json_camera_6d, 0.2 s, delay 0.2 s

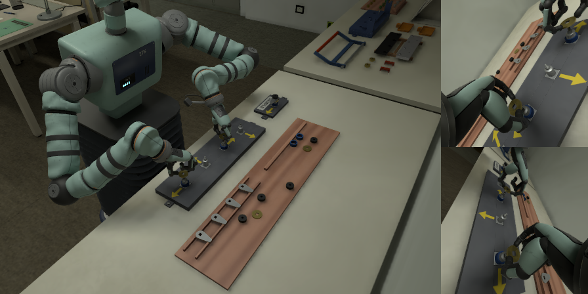R -112 81 1057, 4 76 65, 95 -23 21, 15, tips 14 19 91, 14 56 92, 6 38 53. L 7 -31 1178, 4 76 65, -62 -49 62, 15, tips 13 -20 91, 14 -56 92, 5 -38 52. Base. Camera 795, -5 -76 -65
{"right": {"position": [-0.112, 0.081, 1.057], "rotation": [-0.313, -0.607, 0.731, 0.949, -0.233, 0.213], "gripper": 0.015, "thumb": [0.014, 0.019, 0.091], "index": [0.014, 0.056, 0.092], "middle": [0.006, 0.038, 0.053]}, "left": {"position": [0.007, -0.031, 1.178], "rotation": [-0.787, 0.423, -0.449, -0.615, -0.490, 0.617], "gripper": 0.015, "thumb": [0.013, -0.020, 0.091], "index": [0.014, -0.056, 0.092], "middle": [0.005, -0.038, 0.052]}, "base": [0.000, 0.000, 0.000]}

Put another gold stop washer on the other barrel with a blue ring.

{"right": {"position": [-0.113, 0.084, 1.060], "rotation": [-0.332, -0.609, 0.721, 0.943, -0.240, 0.231], "gripper": 0.000, "thumb": [0.014, 0.024, 0.089], "index": [0.016, 0.050, 0.090], "middle": [0.006, 0.038, 0.053]}, "left": {"position": [0.006, -0.026, 1.181], "rotation": [-0.799, 0.389, -0.459, -0.602, -0.516, 0.610], "gripper": 0.000, "thumb": [0.013, -0.026, 0.089], "index": [0.015, -0.049, 0.089], "middle": [0.005, -0.038, 0.052]}, "base": [0.000, 0.000, 0.000]}
